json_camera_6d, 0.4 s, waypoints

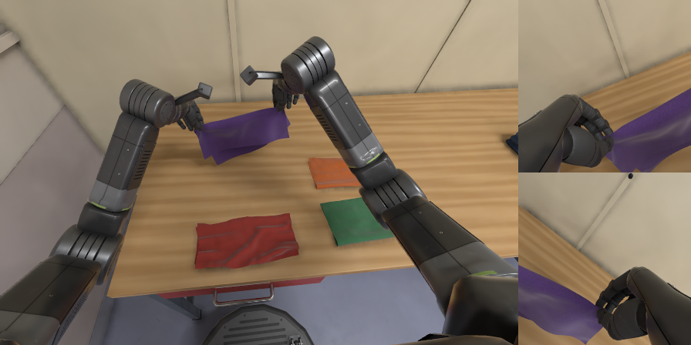R 55 -177 602, -2 50 87, -10 -86 49, 0, tips 15 46 121, 22 58 125, 4 57 125, -12 53 121, -28 54 109. L -169 -131 624, 21 45 87, 21 85 -49, 0, tips 16 -45 122, 21 -57 125, 4 -54 124, -12 -51 122, -28 -53 109. Base. Head -6 49. Camera 1389, 0 -63 -77
{"right": {"position": [0.055, -0.177, 0.602], "rotation": [-0.995, 0.080, -0.063, -0.100, -0.864, 0.493], "gripper": 0.000, "thumb": [0.015, 0.046, 0.121], "index": [0.022, 0.058, 0.125], "middle": [0.004, 0.057, 0.125], "ring": [-0.012, 0.053, 0.121], "little": [-0.028, 0.054, 0.109]}, "left": {"position": [-0.169, -0.131, 0.624], "rotation": [0.954, -0.286, -0.086, 0.209, 0.846, -0.491], "gripper": 0.000, "thumb": [0.016, -0.045, 0.122], "index": [0.021, -0.057, 0.125], "middle": [0.004, -0.054, 0.124], "ring": [-0.012, -0.051, 0.122], "little": [-0.028, -0.053, 0.109]}, "base": [0.000, 0.000, 0.000], "head": [-0.100, 0.849]}

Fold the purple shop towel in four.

{"right": {"position": [0.046, -0.203, 0.541], "rotation": [-0.995, 0.076, -0.066, -0.098, -0.882, 0.461], "gripper": 0.000, "thumb": [0.017, 0.059, 0.115], "index": [0.021, 0.047, 0.121], "middle": [0.004, 0.050, 0.122], "ring": [-0.012, 0.053, 0.121], "little": [-0.027, 0.055, 0.109]}, "left": {"position": [-0.161, -0.128, 0.598], "rotation": [0.845, -0.473, -0.247, 0.318, 0.818, -0.480], "gripper": 0.000, "thumb": [0.017, -0.059, 0.115], "index": [0.020, -0.045, 0.121], "middle": [0.004, -0.050, 0.123], "ring": [-0.012, -0.051, 0.122], "little": [-0.028, -0.053, 0.109]}, "base": [0.000, 0.000, 0.000], "head": [-0.100, 0.848]}
